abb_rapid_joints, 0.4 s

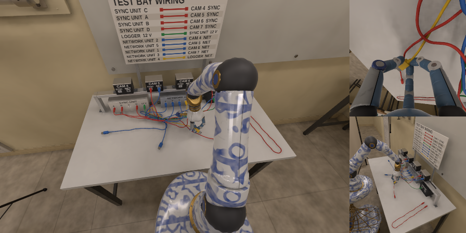R joints 11 34 12 107 -18 51 53, 466 -47 855, -17 -13 -98, 75 -66 -5, 9, tips 0 -16 147, 10 7 144, -5 9 143. Torso joints 504. Base. Head -8 50. Camera 17 141 1524, 64 -9 -77, -14 -99 0
MoveAbsJ [11.2,33.6,11.6,107.3,-17.9,50.9,52.8], vmax, fine, tool0;
g_MoveTo 9.4;
Set_thumb [0.0,-16.1,147.1];
Set_index [9.7,7.4,144.4];
Set_middle [-4.7,8.6,143.2];
Set_torso [504.3];
Set_base [0.0,0.0,0.0];
Set_head [-8.0,50.0];

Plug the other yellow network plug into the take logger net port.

MoveAbsJ [18.6,31.6,14.0,108.0,-24.8,48.6,28.8], vmax, fine, tool0;
g_MoveTo 0.6;
Set_thumb [0.0,4.9,135.6];
Set_index [-9.2,-5.1,131.5];
Set_middle [10.3,-5.9,131.2];
Set_base [0.1,0.0,0.0];
